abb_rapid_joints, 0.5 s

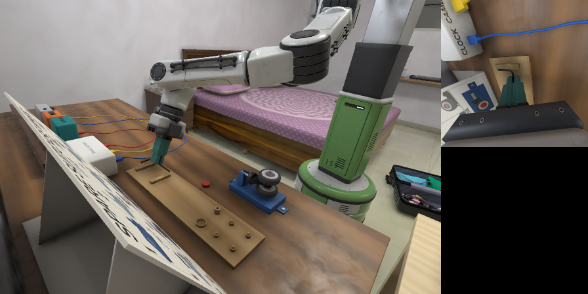R joints -31 73 100 85 -48 -74 -165, 898 -96 42, 41 15 -90, -89 -17 -43, 3. Torso joints 417. Camera 1093 461 370, -54 -72 -44, -82 57 7
MoveAbsJ [-30.5,73.2,99.9,84.6,-47.9,-74.4,-164.8], vmax, fine, tool0;
g_MoveTo 3.3;
Set_torso [416.8];

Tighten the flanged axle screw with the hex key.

MoveAbsJ [-31.2,71.0,99.1,85.6,-43.6,-75.0,-165.5], vmax, fine, tool0;
g_MoveTo 0.0;
